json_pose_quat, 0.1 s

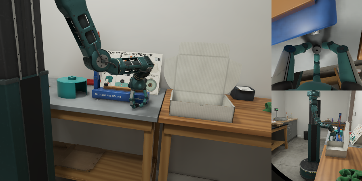R 288 360 15, 0 0 -100, 67 -74 0, 34, tips 0 -26 152, 22 13 152, -22 13 152. Base. Camera 490 -659 373, -19 95 -26, 98 21 4
{"arm": {"position": [0.288, 0.360, 0.015], "rotation": [0.000, 0.934, 0.358, -0.001], "gripper": 0.034, "thumb": [0.000, -0.026, 0.152], "index": [0.022, 0.013, 0.152], "middle": [-0.022, 0.013, 0.152]}, "base": [0.000, 0.000, 0.000]}

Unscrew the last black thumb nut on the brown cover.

{"arm": {"rotation": [0.000, 0.934, 0.358, 0.000], "gripper": 0.044, "thumb": [0.000, -0.031, 0.152], "index": [0.026, 0.015, 0.152], "middle": [-0.026, 0.014, 0.152]}}
